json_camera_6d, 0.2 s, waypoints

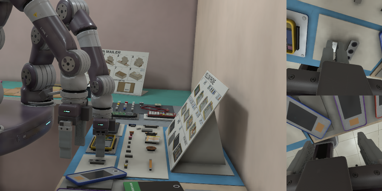R -185 136 1007, -5 98 19, -18 18 -97, 94. L -142 188 1265, -5 98 19, 6 19 -98, 10. Base. Camera 455, 5 -98 -19
{"right": {"position": [-0.185, 0.136, 1.007], "rotation": [0.982, 0.086, -0.167, -0.181, 0.178, -0.967], "gripper": 0.094}, "left": {"position": [-0.142, 0.188, 1.265], "rotation": [0.997, 0.041, 0.071, 0.062, 0.189, -0.980], "gripper": 0.010}, "base": [0.000, 0.000, 0.000]}

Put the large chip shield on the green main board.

{"right": {"position": [-0.185, 0.136, 1.007], "rotation": [0.982, 0.085, -0.168, -0.180, 0.177, -0.968], "gripper": 0.094}, "left": {"position": [-0.142, 0.173, 1.271], "rotation": [0.997, 0.043, 0.067, 0.058, 0.194, -0.979], "gripper": 0.009}, "base": [0.000, 0.000, 0.000]}
